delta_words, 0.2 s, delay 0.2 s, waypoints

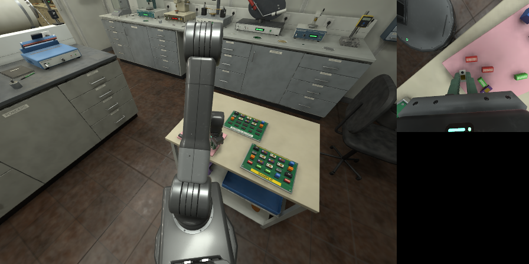R 91 707 513, 0 100 0, -47 0 88, 14. Base. Camera 737, 0 75 66, 100 0 0

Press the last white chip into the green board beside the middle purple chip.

R up 10 tipaway 0 close 14 B500500500
